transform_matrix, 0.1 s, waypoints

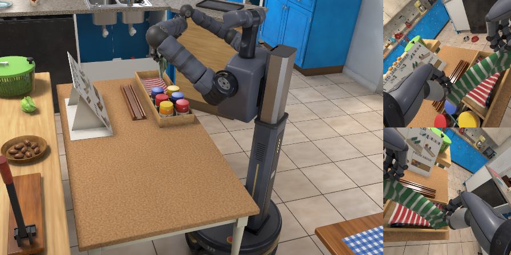R 599 -152 246, -3 6 -100, 86 51 1, 0, tips 15 43 122, 22 56 126, 4 54 124, -13 50 122, -28 52 109. L 522 4 244, 3 -6 -100, -94 -35 0, 0, tips 16 -45 122, 22 -57 125, 4 -55 124, -13 -53 122, -28 -54 109. Base. Camera -626 1603 1035, 43 -74 -52, -85 -53 5
right matrix: -0.509 0.861 -0.025 0.599 0.858 0.509 0.063 -0.152 0.067 0.011 -0.998 0.246; gripper: 0.000; thumb: 0.015 0.043 0.122; index: 0.022 0.056 0.126; middle: 0.004 0.054 0.124; ring: -0.013 0.050 0.122; little: -0.028 0.052 0.109
left matrix: 0.352 -0.936 0.026 0.522 -0.933 -0.353 -0.064 0.004 0.069 -0.002 -0.998 0.244; gripper: 0.000; thumb: 0.016 -0.045 0.122; index: 0.022 -0.057 0.125; middle: 0.004 -0.055 0.124; ring: -0.013 -0.053 0.122; little: -0.028 -0.054 0.109
base: 0.000 0.000 0.000

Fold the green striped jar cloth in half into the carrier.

right matrix: -0.486 0.874 -0.023 0.605 0.871 0.487 0.064 -0.159 0.067 0.012 -0.998 0.245; thumb: 0.017 0.051 0.120; index: 0.021 0.048 0.122; middle: 0.004 0.053 0.124; little: -0.028 0.053 0.109
left matrix: 0.397 -0.917 0.029 0.521 -0.915 -0.398 -0.061 -0.004 0.068 -0.002 -0.998 0.243; thumb: 0.017 -0.052 0.119; index: 0.020 -0.051 0.122; middle: 0.004 -0.055 0.123; ring: -0.013 -0.054 0.122
base: 0.000 0.000 -0.001
